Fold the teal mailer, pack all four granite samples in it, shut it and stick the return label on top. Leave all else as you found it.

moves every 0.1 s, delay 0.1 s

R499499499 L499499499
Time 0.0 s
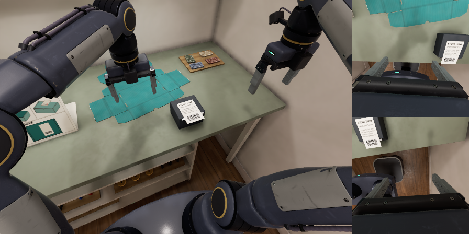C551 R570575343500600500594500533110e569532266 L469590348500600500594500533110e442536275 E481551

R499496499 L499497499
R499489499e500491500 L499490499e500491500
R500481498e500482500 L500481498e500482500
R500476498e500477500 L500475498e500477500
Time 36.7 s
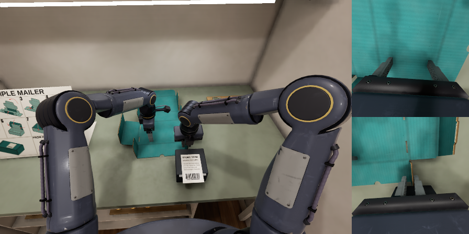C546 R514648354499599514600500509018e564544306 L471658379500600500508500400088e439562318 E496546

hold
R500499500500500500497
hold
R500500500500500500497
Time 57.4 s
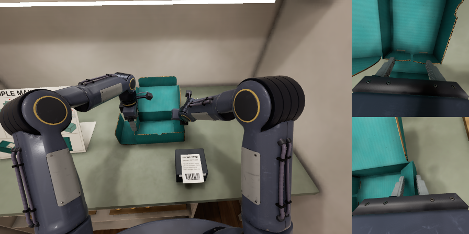C546 R508646394488577563599509508026e531545305 L453642382500600501508501400079e431556311 E496546

R504506502509501493488
R504510502504501496490
R504511502501501499491
R503509502500500500492
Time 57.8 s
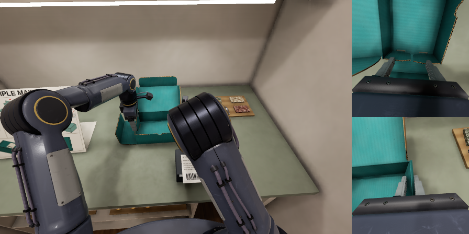C546 R509647395495570571600500507013e510551299 L453642382501600501509501400079e431556312 E496546

R501507502499500500494
R500506501499500499495
R500506501499500499495
hold
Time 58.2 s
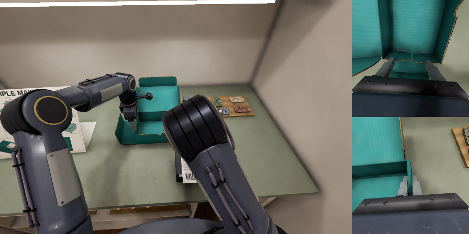C546 R509648395494570571600501508009e510551299 L453642382500600501509501400079e431556311 E496546

hold
hold
hold
R500506501500500498510
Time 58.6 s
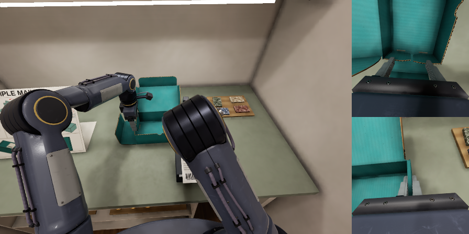C546 R509648395494570571600500508008e510551299 L453642382500600501509501400079e431556311 E496546

R501507501500500497506
R502509501500501496500
R503511502500501496500
R503508503
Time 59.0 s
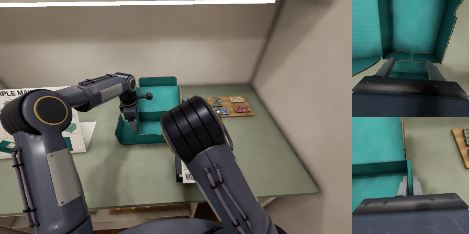C546 R509649395496571571600498508018e508552299 L453642382501600501509501400079e431556311 E496546

R503509502
R503512502
R503514502
R503514502501500499500
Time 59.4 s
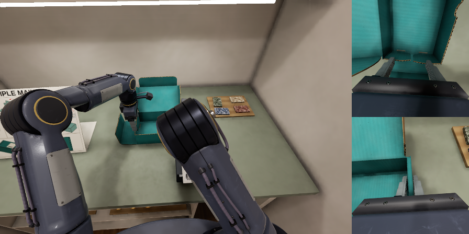C546 R510651395498571570600496508014e508553300 L453642382501600501509501400079e431556312 E496546

R503516502 L501510497500501501529
R503517502 L501501497
R504518502 L500489497499498500500
R504519503 L499476499499486497500
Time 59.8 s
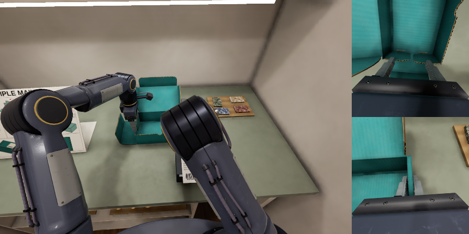C546 R510652395498572569600495508014e509553301 L453642382500600501508501400080e431556311 E496546

R504520503 L498468500499472493500
L497474501499465491500
R504521503 L495483503498464491500
L493490505498463491500
